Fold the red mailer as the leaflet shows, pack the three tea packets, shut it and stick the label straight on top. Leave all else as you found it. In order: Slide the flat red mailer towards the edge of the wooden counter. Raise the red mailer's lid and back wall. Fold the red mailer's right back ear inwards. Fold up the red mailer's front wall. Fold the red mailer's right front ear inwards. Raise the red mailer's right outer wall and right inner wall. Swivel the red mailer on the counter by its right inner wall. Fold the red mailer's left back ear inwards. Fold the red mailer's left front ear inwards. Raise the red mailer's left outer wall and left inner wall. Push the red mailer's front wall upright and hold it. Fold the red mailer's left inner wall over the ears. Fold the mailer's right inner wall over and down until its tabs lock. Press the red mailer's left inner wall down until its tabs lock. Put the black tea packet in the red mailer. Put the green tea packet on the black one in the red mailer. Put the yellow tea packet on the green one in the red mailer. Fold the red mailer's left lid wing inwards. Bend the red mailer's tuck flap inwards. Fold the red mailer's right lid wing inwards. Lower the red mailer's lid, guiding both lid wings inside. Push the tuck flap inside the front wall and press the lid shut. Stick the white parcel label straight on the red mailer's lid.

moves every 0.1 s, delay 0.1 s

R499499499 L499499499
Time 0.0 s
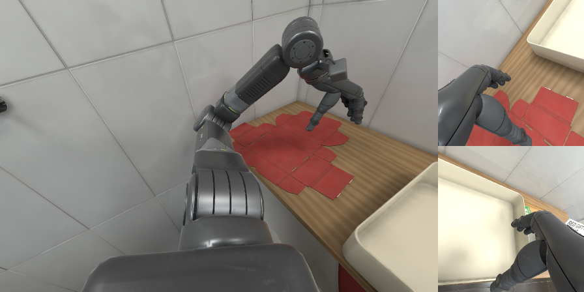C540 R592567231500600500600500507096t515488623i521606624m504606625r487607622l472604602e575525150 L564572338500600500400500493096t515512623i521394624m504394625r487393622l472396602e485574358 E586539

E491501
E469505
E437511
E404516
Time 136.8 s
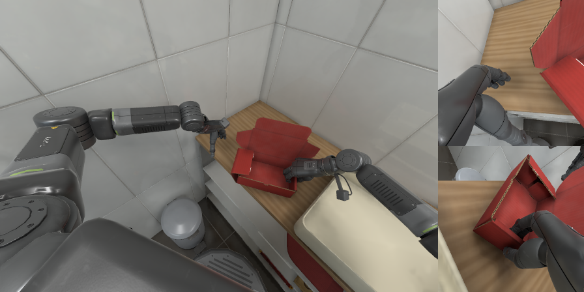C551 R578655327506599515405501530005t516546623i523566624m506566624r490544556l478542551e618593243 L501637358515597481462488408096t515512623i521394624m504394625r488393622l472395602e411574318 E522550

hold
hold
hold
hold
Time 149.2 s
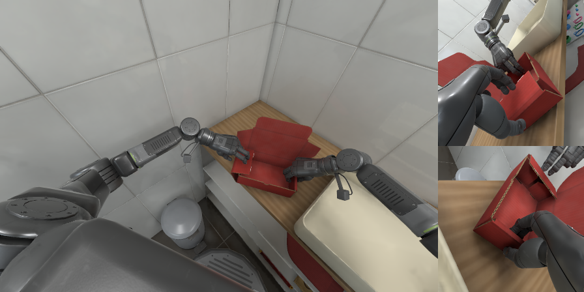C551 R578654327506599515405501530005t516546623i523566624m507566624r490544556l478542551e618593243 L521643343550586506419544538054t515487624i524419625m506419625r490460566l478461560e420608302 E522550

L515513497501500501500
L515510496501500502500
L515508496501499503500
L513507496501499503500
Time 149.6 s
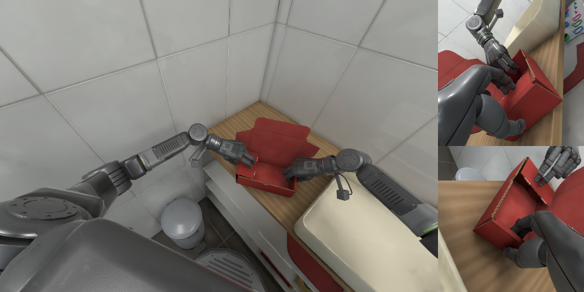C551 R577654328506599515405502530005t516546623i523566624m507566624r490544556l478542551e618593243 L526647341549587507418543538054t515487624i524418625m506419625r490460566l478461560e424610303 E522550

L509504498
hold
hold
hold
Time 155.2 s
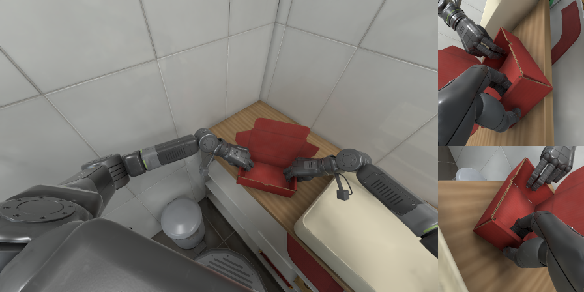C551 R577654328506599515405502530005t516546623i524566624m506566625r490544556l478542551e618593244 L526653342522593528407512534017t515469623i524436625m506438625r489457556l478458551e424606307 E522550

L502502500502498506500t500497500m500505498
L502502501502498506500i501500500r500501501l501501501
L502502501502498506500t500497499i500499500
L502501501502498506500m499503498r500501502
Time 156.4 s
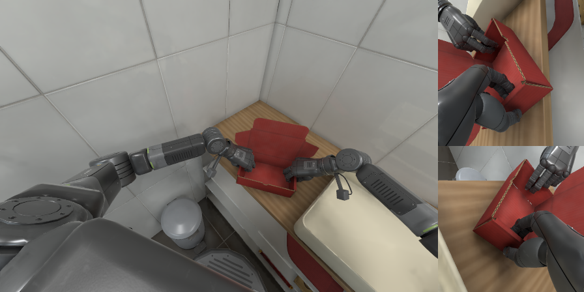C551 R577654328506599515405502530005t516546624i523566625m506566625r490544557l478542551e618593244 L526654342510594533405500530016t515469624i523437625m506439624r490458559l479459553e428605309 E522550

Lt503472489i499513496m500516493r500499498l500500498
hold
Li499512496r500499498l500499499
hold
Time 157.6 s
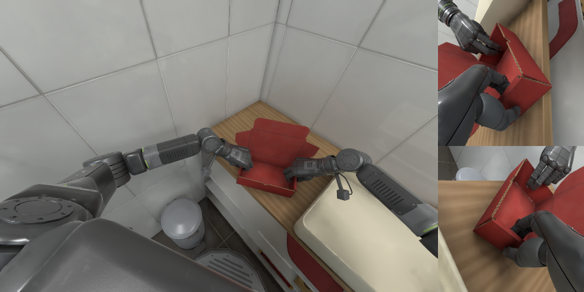C551 R578654327506599514405502530005t516546624i523566625m506566625r490544556l478542551e618593243 L525653343521593529406510533004t515463622i523444623m507444623r490457556l478458551e424605307 E522550

L501498499498502495500t503476490i499508497m498514494
L501499499498502495500
L501498500498502495500
L501499500499502496500
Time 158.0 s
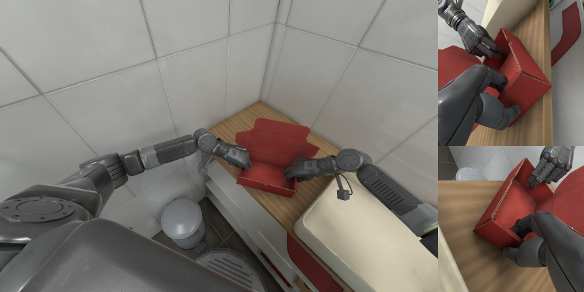C551 R578654327506599514405502530005t516546624i523566625m506566625r490544556l478542551e618593243 L525653342528592526408518536004t516463622i523444623m509444624r490457556l478458551e423605306 E522550

L501499499i499508497m496515492
hold
hold
L502498501497499503500t503479491i499507497m500513493
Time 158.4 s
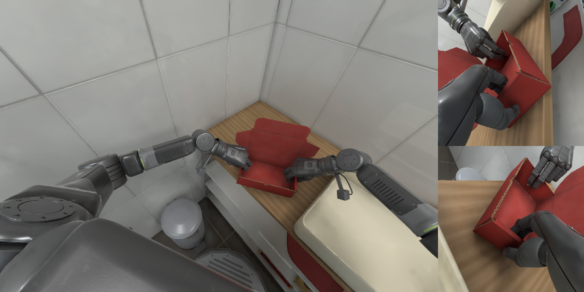C551 R578654327506599514405502530005t516546624i523566625m506566625r490544556l478542551e618593244 L525653342530592526409519537004t515463622i523443624m505444624r490457556l478458551e422605306 E522550

L503497502494499506500t503482493i499506498m501511494
L503497503492499507500t502484494i499505498
L502498503492498507500t501485495i499504499
L502497503492498507500t501486495i499503499m498510495
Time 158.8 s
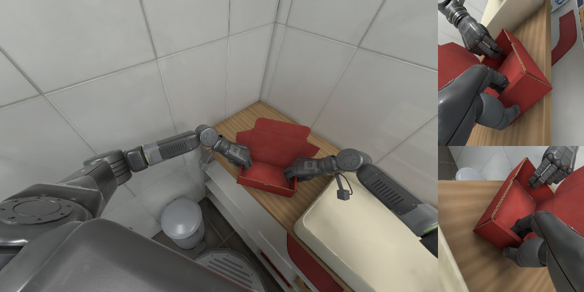C551 R578654328506599514405502530005t516546624i523566625m506566625r490544556l478542551e618593244 L525652343520596517407514533004t515463623i523443624m507444624r490457556l478458551e426603310 E522550

L502497503493499507500t501487495m498509495
L501498502495499504500i500502499
Lt502487496m499508496
L500500501t502487496
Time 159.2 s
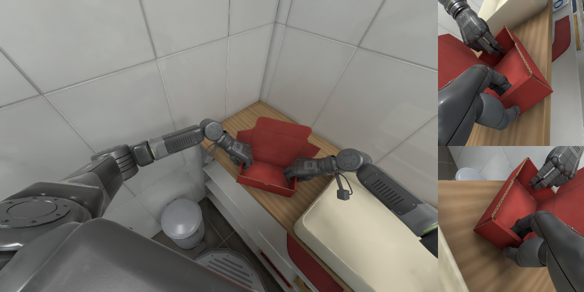C551 R578655328506599514405501530005t516546624i523566625m506566625r490544556l478542551e618593243 L525652343514598510406510531005t515464623i523443624m506444624r490457556l478458551e429602312 E522550

hold
Li499503499m500509496
Rt501514493m500496498 L500503500
L500505500
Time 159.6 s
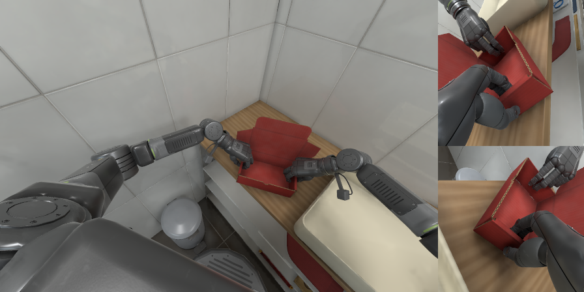C551 R578654328506599514405501530005t516546623i523566625m506566625r490544556l478542551e618593244 L525652343514598510406511531005t515464623i523443624m506444624r490457556l478458551e429602312 E522550

L500507500
L501507500
L501508500
L501509500
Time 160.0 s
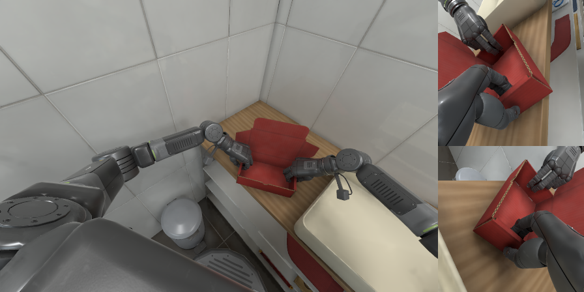C551 R578655328506599515405502530005t516546623i523566625m506566624r490544556l478542551e618593244 L525654344515598511406511531005t515463623i523443624m506444624r490457556l478458551e430603311 E522550

L501511500
L500513499
L500513499
L500515499t502486495i500504499m500507498
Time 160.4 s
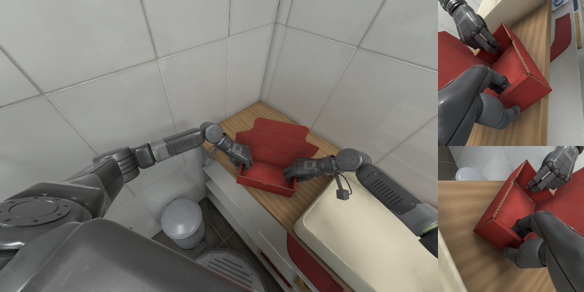C551 R578655328506599514405502530005t516546623i523566625m506566624r490544556l478542551e618593244 L526655344515598511406511531005t515464623i523444624m506444624r490456556l478458551e430604311 E522550

L500516499
L500517499
L499516499498500502500
L499516499
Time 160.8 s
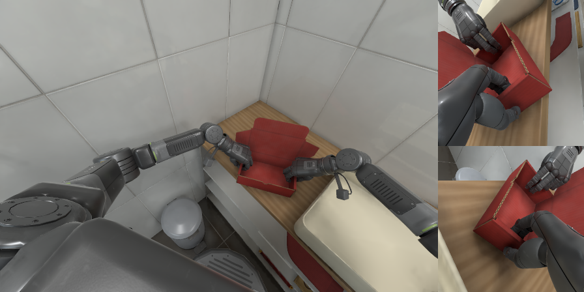C551 R578655328506599514405502531005t516546623i523566625m506566624r490544556l478542551e618593245 L526656344516598512406511531005t515465623i523445624m506445624r490456555l478458551e431604312 E522550

hold
hold
R501507497 L499513499
R501506497 L499509499
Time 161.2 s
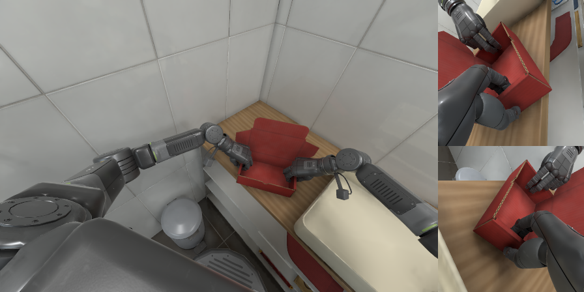C551 R578654328506599514405502531005t516546623i523566625m506566624r490544556l478542551e618593244 L526656344515598512406511531005t515464623i523445624m506445624r490456555l478458551e431604311 E522550

R501505497 L500506499
R501504497 L500504499
L500502499
R501503497
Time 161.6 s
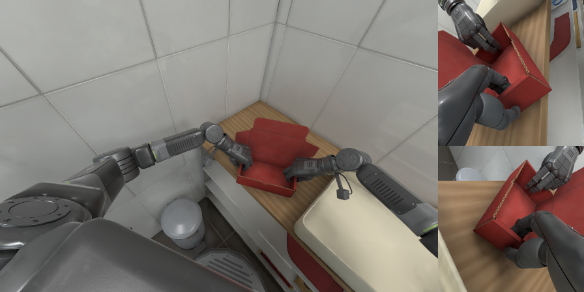C551 R577654327506599514405502530005t516546623i523566625m506566624r490544556l478542551e618592244 L525655344514598511406510531005t515464623i523444624m506445625r490457556l478458551e430604311 E522550

R502502498 L501501499
R503502499 L502501500
R505502501 L504501502
R507502503 L506501504
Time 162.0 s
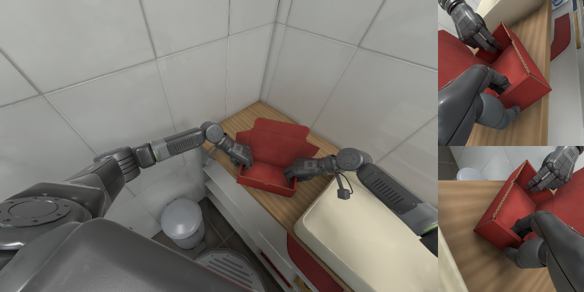C551 R578654328507599513405502530005t516546623i523566625m506566624r490544557l478542551e618592244 L526655344514598510406510531005t515464623i523444624m506444625r490457556l478458551e431604311 E522550

R508502505 L507501506
R508502505 L507501506
R507501504 L506501505
R505501503 L505501504
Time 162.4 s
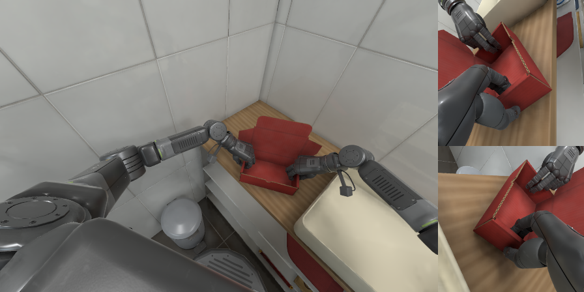C551 R581654330506599513405502530005t516546623i523566625m506566624r490544557l478542551e617592245 L529655346514598510406510531005t515464623i523444624m506444625r490457556l478458551e435604312 E522550

R503501502
L501500501
R501501499
hold
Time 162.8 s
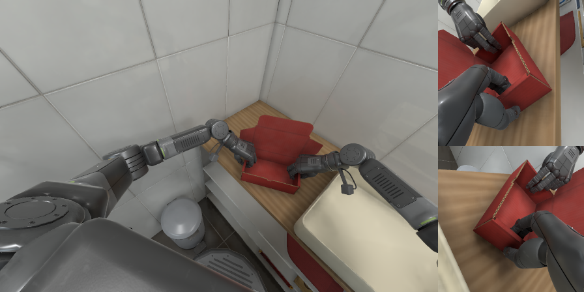C551 R582654331507599513405502530005t516546623i523566625m506566624r490544556l478542551e617592246 L530655347514598510406510531005t515464623i523444624m506444625r490457556l478458551e436603313 E522550

hold
Rt501507497i500497499m500498499 Lt501493498i499502499m500504498
Rt500499500i500499500m500499500 Lt500501500i500501500m500501500
Ri500501500m500501500 Li500499500m500499500
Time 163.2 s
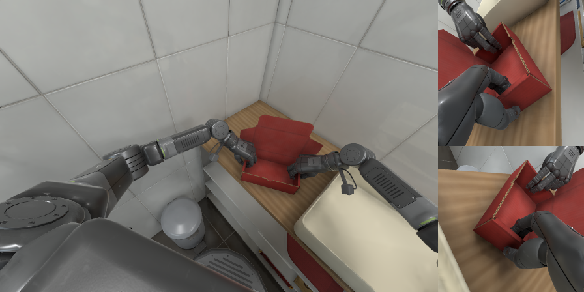C551 R582654331507599513405502530006t516546623i523566625m506567624r490544556l478542551e617592246 L530655347514598510406510531005t515464623i523443624m507444625r490457556l478458551e436603313 E522550

Rt500499500i500502500m500502500 Lt500502500i500498500m500498500
Rt500498500i500503500m500503500 Lt500502500i500497500m500498500
Rt500498500i500503500m500503500 Lt500503500i500497500m500497500
Rt500485500i500509500m500509500r500498503l501498502 Lt500509501i501491501m500489500r500502503l501502502
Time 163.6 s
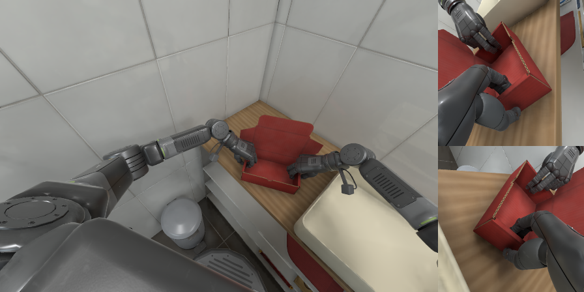C551 R582654331506599513405502530012t515543623i523569625m506570624r490544556l478542551e617592246 L530655347514598510406510531011t515467623i523440624m507441625r490457556l478458551e436603313 E522550

Rt500481501m500508501r500499505l501498503 L499501499t500510501i500490501m500488500r500502504l500501503
Rt500483501i500505501m500505501r500497508l501498506 Li500491501m500490500r500503509l501502505
R499502499t499490501i500500501m500500501r500499507 Ll500501503
Ri500497500m500497500r500500507 Lt500502500i500497500r500501507l500500502
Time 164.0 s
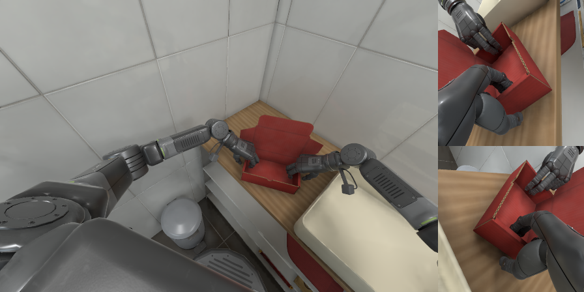C551 R582654331506599513405502531037t515525624i523576626m506577625r490540563l479539556e617592246 L530655347514598511406510531032t515477624i523430625m507429625r490460562l478460556e436603313 E522550

Rt500498500i500496500m500496500r500500507l500500502 Lr500500508l500500502
Ri500496500m500496500r500500507l500500502 Lr500500508
Rr500499506 Lr500499508
R499497498 L500497498r500498507l501501502
